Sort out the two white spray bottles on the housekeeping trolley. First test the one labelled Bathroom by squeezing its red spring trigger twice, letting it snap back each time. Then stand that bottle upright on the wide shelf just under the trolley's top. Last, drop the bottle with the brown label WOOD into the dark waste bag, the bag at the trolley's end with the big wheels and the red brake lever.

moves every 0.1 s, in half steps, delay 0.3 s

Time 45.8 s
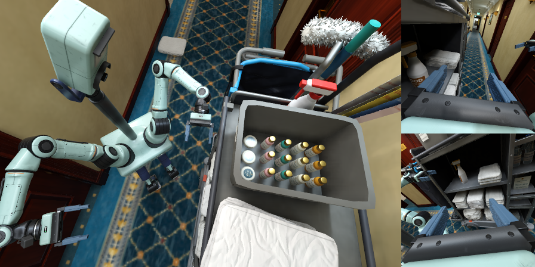C567 R403688237594531516511516402094e349671303 L505687317490517402401505511094e456690423

hold
R500494500 L500494500e490484490
R500478500e506478500 L501478499e474456475
R501460499e510460498 L501460499e463428460
R501446496e513446498 L501446496e461416454
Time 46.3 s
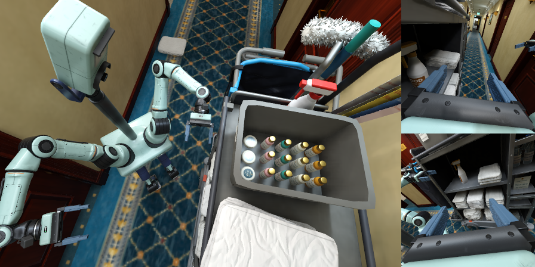C567 R403688237594531516511516402094e349671303 L505687317490517402401505511094e456690423

R501446496e511442500 L500446497e463416454
R500456500e510444501 L500456500e468426458
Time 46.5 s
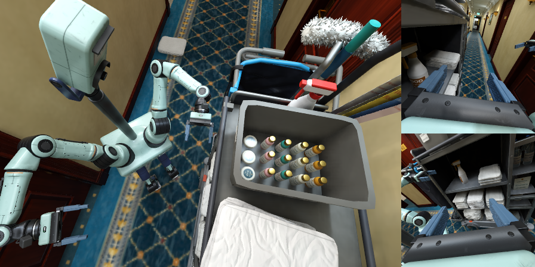C567 R403686238594531516511516402094e349670303 L505685317490517402401505511094e454688422

Re507462501 Le474446464
hold
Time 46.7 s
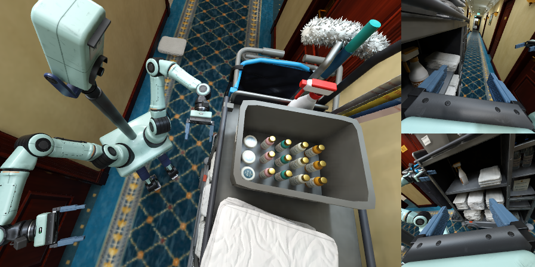C567 R404681237594531516511516402094e350666303 L505680316490517402401505510094e451681418

hold
hold
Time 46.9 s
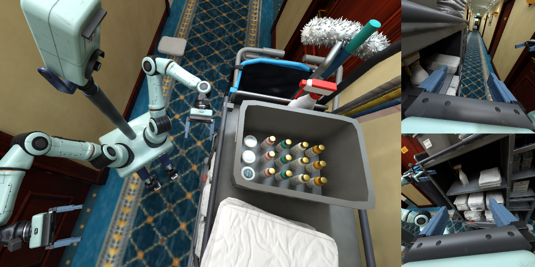C567 R404677237594531516511516402094e351661303 L505676316490517402401505511094e448674414

hold
hold
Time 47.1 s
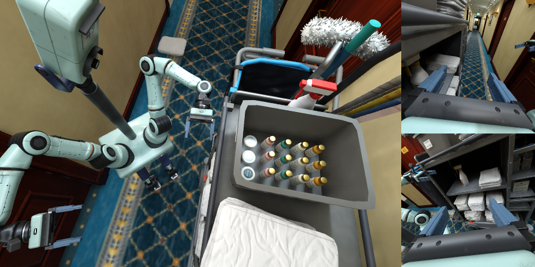C567 R404677237594531516511516402094e351658303 L505676316490518402401504511094e446670412

L496478507499494501480
L489454523496486504500
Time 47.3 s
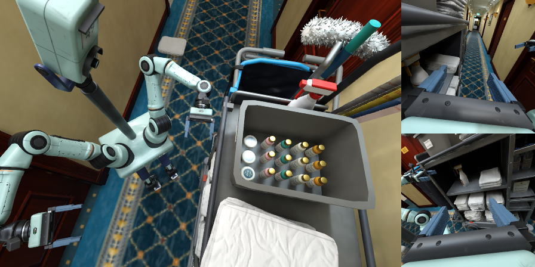C567 R403677238594531516511516402094e351659303 L505676317490517402401505511094e446670412

L484412543490472507500
L486382556486462509500
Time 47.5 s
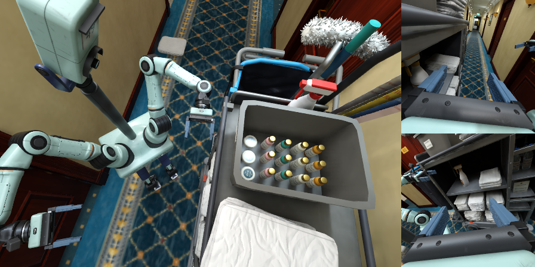C567 R404677237594531516511516402094e351659303 L505676316490517402401505511089e446670412

L495358564480454509500
L506352563479450508500
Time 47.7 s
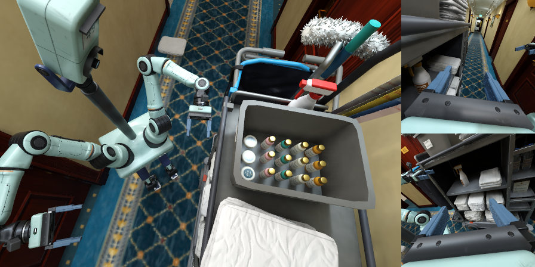C567 R404677237594531516511516402094e351659303 L504672319495516401400503506074e443671412

L524350562479446505500
L544352555479444502500
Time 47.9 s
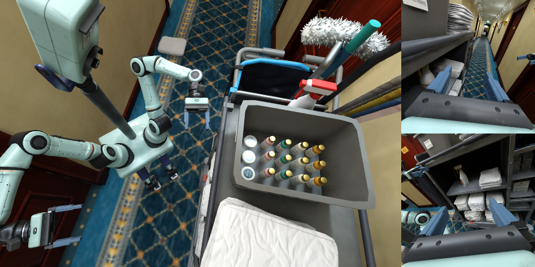C567 R403677237594531516511516402094e351659303 L503661324506512401400501494074e435672411

L566360549477444498500
L585370541479444494500
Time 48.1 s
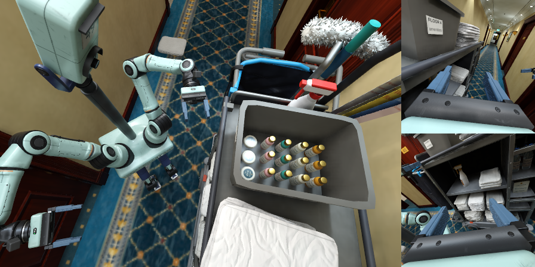C567 R403677237594531516511516402094e351659303 L504648329521506402402497479074e427672408

L603382534481444491500
L615394526484446488500
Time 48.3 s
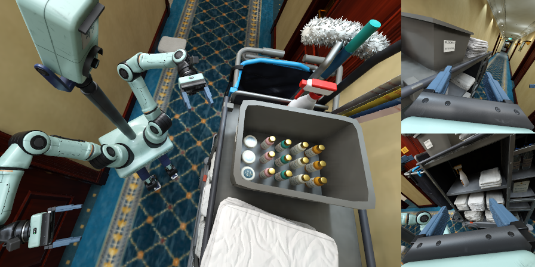C567 R403677237594531516511516402094e351659303 L507635334537501407407495463074e421671403

L626408518487448488500
L633422510491450486500
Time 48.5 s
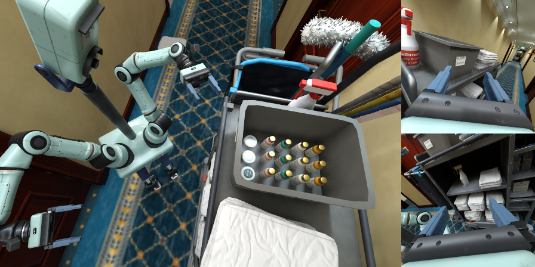C567 R403677237594531516511516402094e351659303 L515624338552494415414494449074e420668397

L637434503494452486500
L637444500495456485500
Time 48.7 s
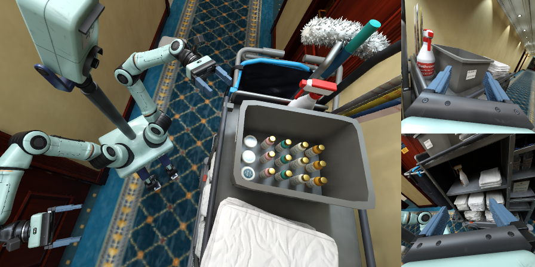C567 R403677237594531516511516402094e351659303 L524615340564489424423495436074e423664391

L630456496497460486500
L620464495498466487500
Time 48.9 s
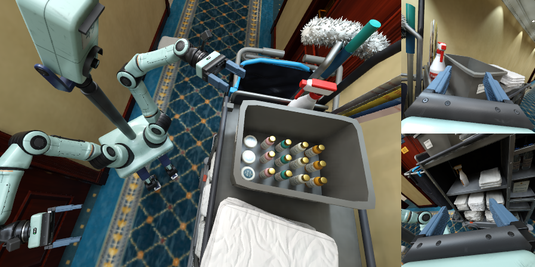C567 R403677237594531516511516402094e351659303 L535608341574485435433496426074e428660385

L593476495500474492500
L565486495500482494500
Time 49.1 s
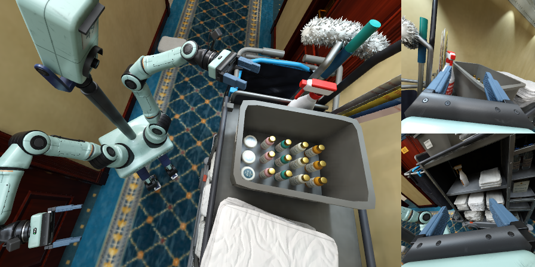C567 R403677237594531516511516402094e351659303 L547603341581481445443498418074e435656380

L534494499
R499500501 L514498500500496497500
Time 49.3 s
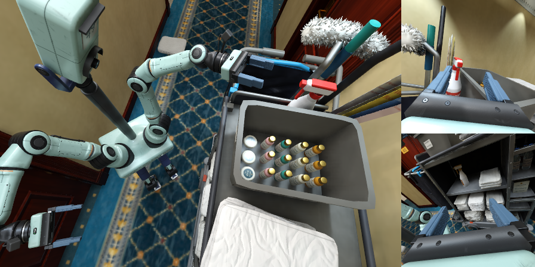C567 R403677237594531516511516402094e351659303 L557600341585478453452499413074e442654375

hold
hold
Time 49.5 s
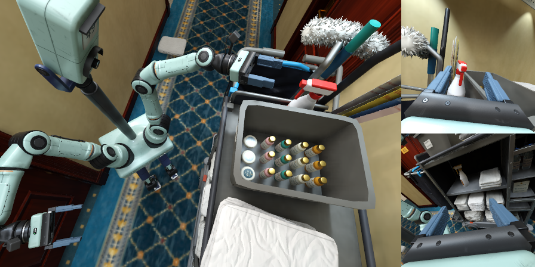C567 R404677237594531516511516402094e351659303 L562599340587476457456500410074e447653372

hold
L517502494500496500497
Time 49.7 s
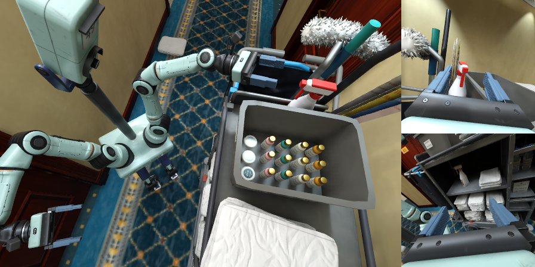C567 R403677237594531516511516402094e351659303 L563599340587476458457500410074e448653371

L538502489500494500500
L571502477500488500500
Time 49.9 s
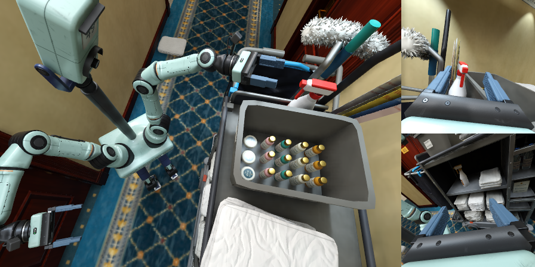C567 R403677237594531516511516402094e351659303 L563599340587476458457500410074e448653372

L594502468500486500500
L602504465500486500500
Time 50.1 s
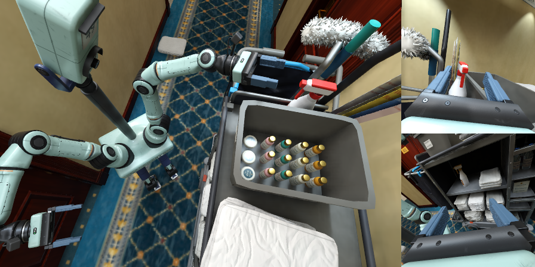C567 R403677237594531516511516402094e351659303 L564599340588476459458500409074e449653371

L597504468500490500500
L581502472
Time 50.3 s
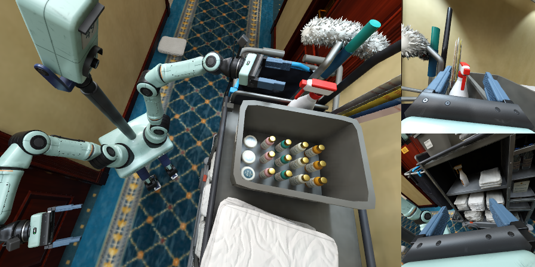C567 R403677237594531516511516402094e351659303 L570599338589476462461500408074e453653369

L567500478
L548498484
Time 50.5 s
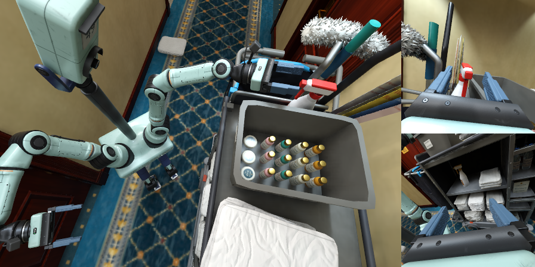C567 R403677237594531516511516402094e351659303 L579600335591476465465500406071e461653364

L531498491
hold
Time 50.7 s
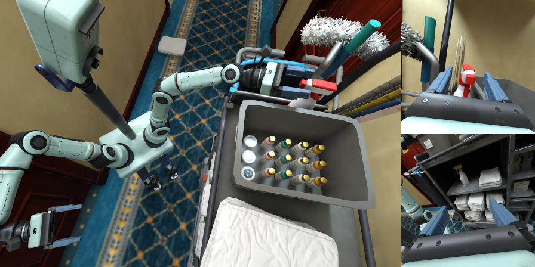C567 R403677237594531516511516402094e351659303 L588600332591476467466500406071e472655361

hold
hold
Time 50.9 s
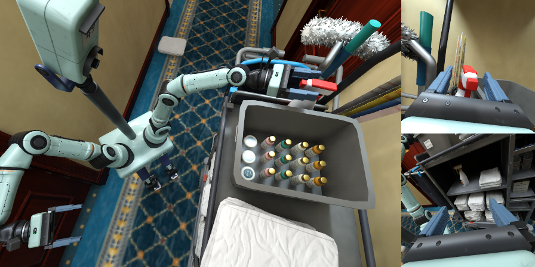C567 R404677237594531516511516402094e351659303 L590600331591476467466500406071e475656360

hold
R500500500500500500490 L501500501500500500460
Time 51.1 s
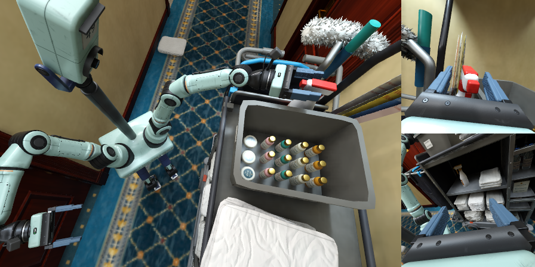C567 R403677237594531516511516402094e351659303 L591600331591476467466500406071e477657360

L501500501499500501460
L500500500500500500460
L500500500500500500468
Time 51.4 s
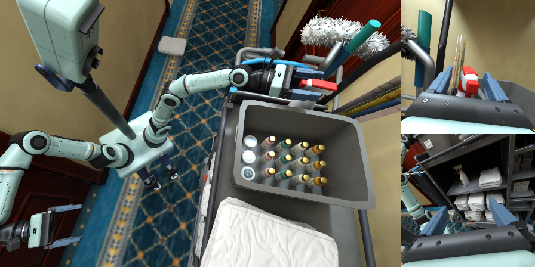C567 R403677237594531516511516402094e351659303 L591600331591476467466500406071e477657360

hold
L494490500
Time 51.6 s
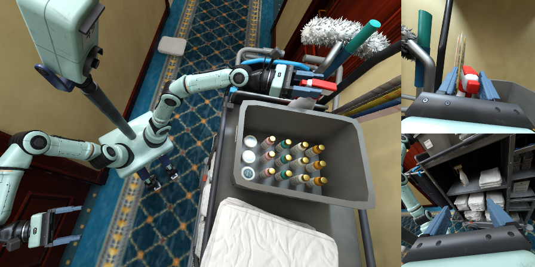C567 R403677237594531516511516402084e351659303 L591600331591476467466500406032e477657360

L483476500
L459456505
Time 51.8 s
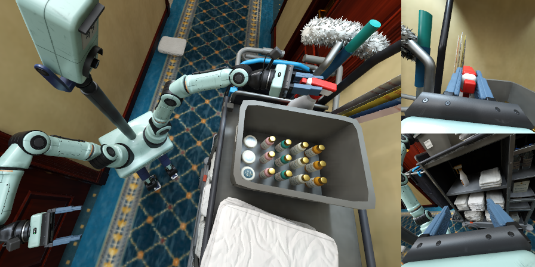C567 R403677237594531516511516402084e351659303 L591600331591476467466500406030e477657360

R501498501 L435440508499498499500
R514490511499494499500 L410442511500496497500
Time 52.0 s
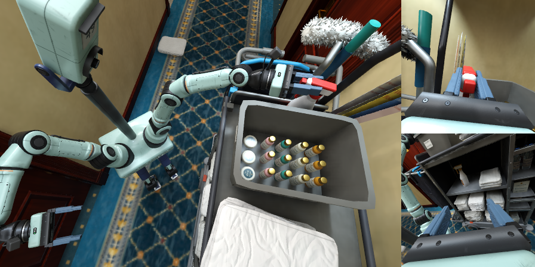C567 R403677237594531516511516402084e351659303 L591600331591476467466500406030e477657360

R536476523494488497500 L390452514500494497500
R571458542490478493500 L376462520498494496500
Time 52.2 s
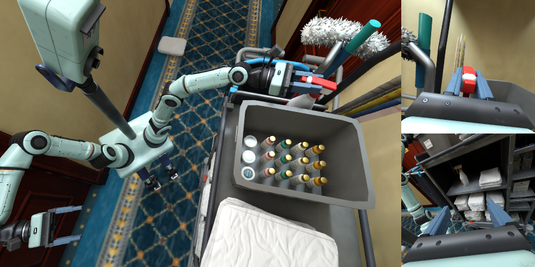C567 R404677237594531516511516402084e351659303 L589597331591477467466500406030e477657359

R597442561487472490500 L368466526497494497500
R612432573485468486500 L364472531
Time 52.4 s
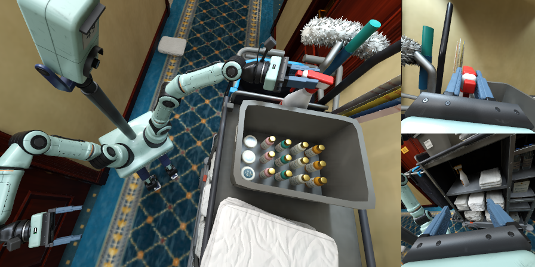C567 R404676238594531516512516402084e351659303 L583592332592477467466500406030e473656358

R617428577485468486500 L361476531499500499500
R615428579487470485500 L352484531499506499500
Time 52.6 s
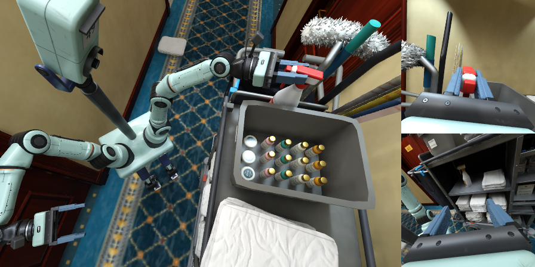C567 R409673240593530520517514402084e351659303 L572589333592477469468500405030e463654356

R614430580490470485500 L347488531501512499500
R610432582491472483500 L339496527501516499500
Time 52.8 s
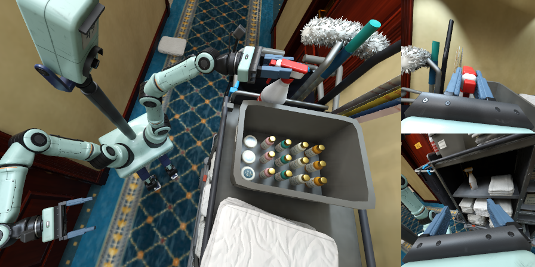C567 R419668247592528528527509404084e351659303 L561587335592476470469499405030e453653356

R608432580491474483500 L341506517500522497500
R606434580492478482500 L352530482499532499500
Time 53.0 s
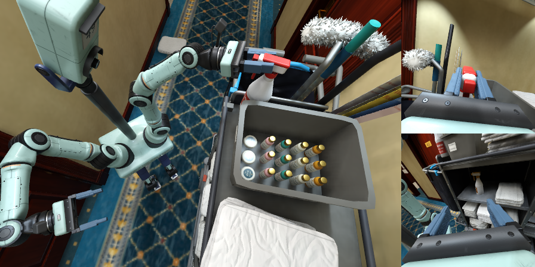C567 R429662253590525536536503407084e352659302 L549585338592476469468499405030e442653357

R603434581494480480500 L370554443499542499500
R601438582495482482500 L394576408500546500500
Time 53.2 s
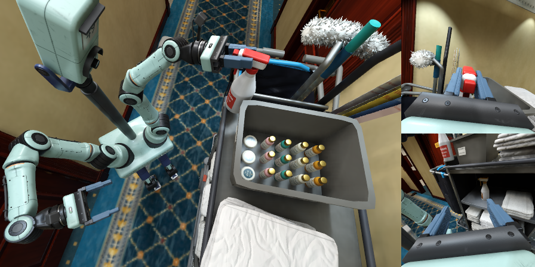C567 R438656260588522543544499410084e353658300 L535585340591477465464500407030e432655360

R599438582497482480500 L412586392501548499500
R597440584498484482500 L428590390501544499500
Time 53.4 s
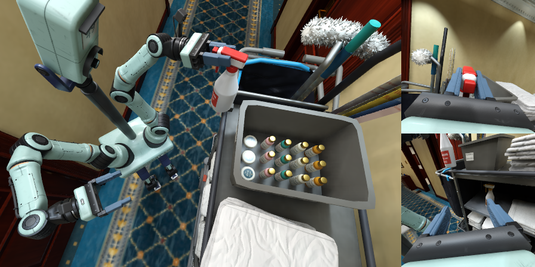C567 R447650267585519548550494414084e355658297 L521586341588476458457499410030e422658364

R593442582499486480500 L436590396501540499500
R587444580501490482500 L444584408501536501500
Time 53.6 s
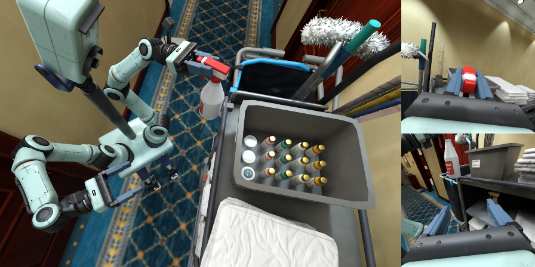C567 R456644275583516553555490417084e358658295 L511592334581476447445499417030e414662370

R576450571501492482500 L451576421501530501500
R557462554501494487500 L463556440501522501500
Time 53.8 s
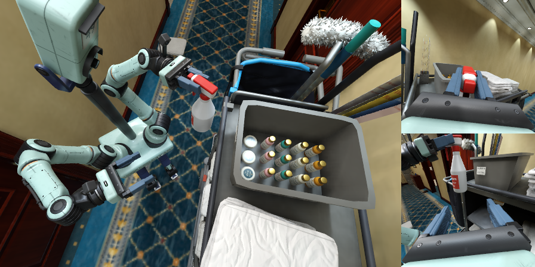C567 R464639282581512557559486420084e361658292 L505600324573475436434499425030e410666377

R539476537500496492500 L475538460501514499500
R519488518501498496500 L487518479501508499500
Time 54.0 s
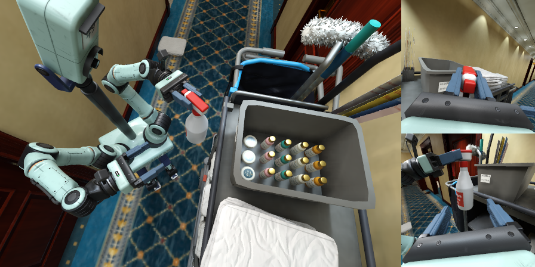C567 R472634289579507560561483422084e366657289 L500608316566475429426499432030e409669384

hold
R501498501 L499500499
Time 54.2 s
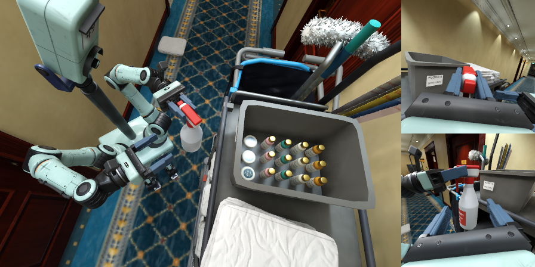C567 R478631295578503562562480424084e369657287 L497614310560476424421499438030e410670390

L499498499
hold
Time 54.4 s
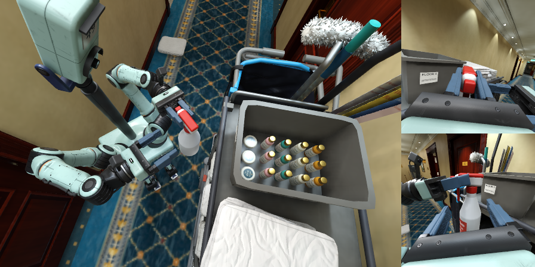C567 R480629297578502563562479424084e371657286 L495616307558476422420500441030e411670392

hold
R509504505
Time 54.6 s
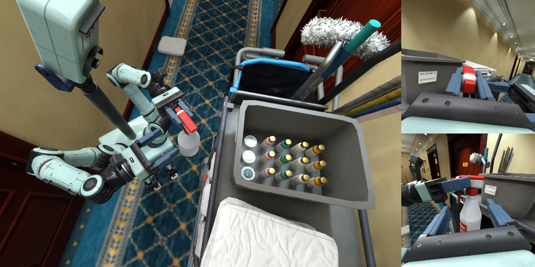C567 R481629297578502563562479424084e371657286 L495616307557476421419500441030e411670392

R522506515
R542512529501500501500
R553514540 L501498501497500500500
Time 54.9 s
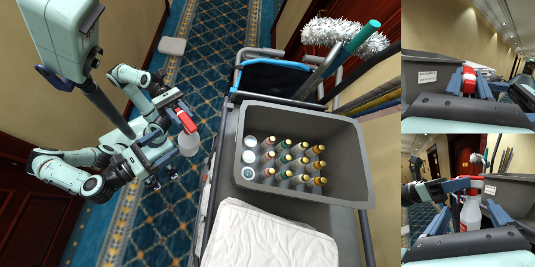C567 R481629297578502563562479424084e371657286 L495616307557476421419500441030e411670392

R558514544
R555510541
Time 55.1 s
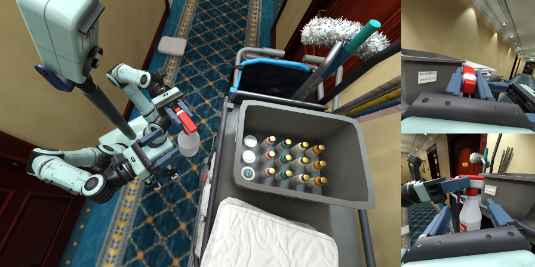C567 R482629298578502563562479424084e372657285 L495616307557476421419500441030e411670392

R548504537501500501500
R539502531
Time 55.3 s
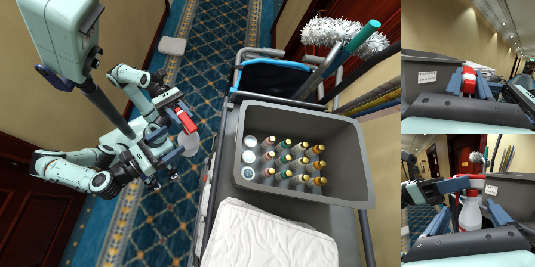C567 R486630301578502563562480424084e374658284 L495616307557476422419500441030e411670392

R528500523
R519502518
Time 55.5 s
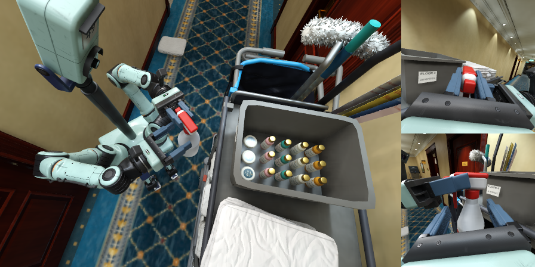C567 R491632305578502563562480424084e378658283 L495616307557476422419499441030e411670392

hold
hold
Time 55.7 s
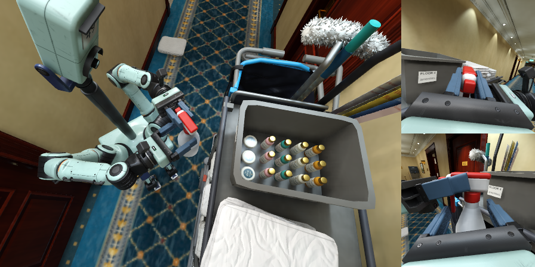C567 R495632307578502563562481424084e381658282 L495616307557476422419499441030e411670392

R500500500
hold
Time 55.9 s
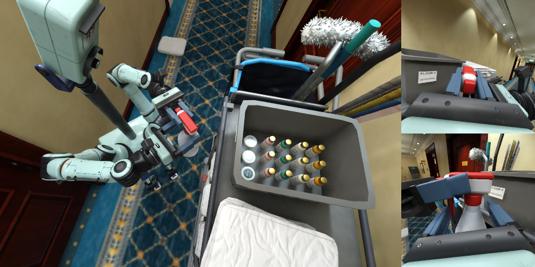C567 R497632309578502563562481424084e382658282 L495616307557476422419499441030e411670392

hold
R500500500500500500460
R500500500500500500460
R500498497500502500463 L499498499
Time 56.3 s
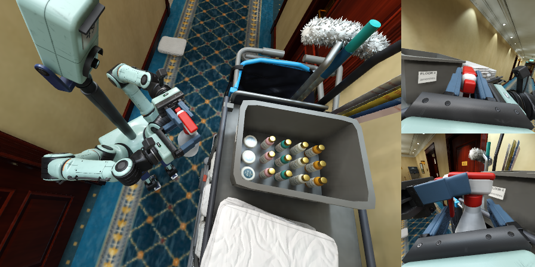C567 R497632310578502563562481424084e383658282 L495616307557476422419499441030e411670392

R499496501
hold
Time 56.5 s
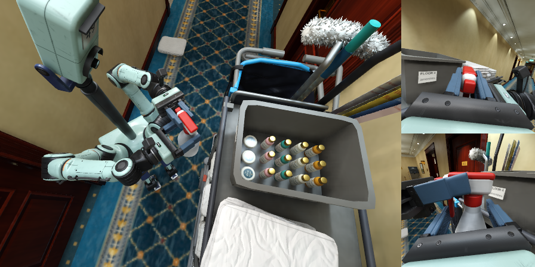C567 R497632310577502563562481424067e383658282 L495616307557476422419499441030e411670392

hold
hold
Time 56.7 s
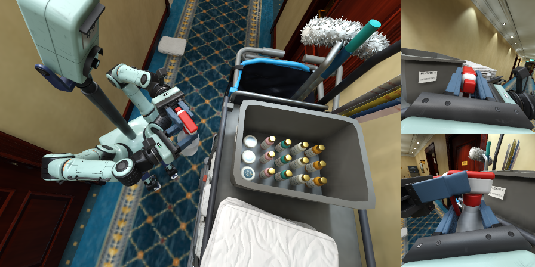C567 R498632310578502563562480424051e383658282 L495616307558477422419499441030e411670391

hold
R499498501501500501533
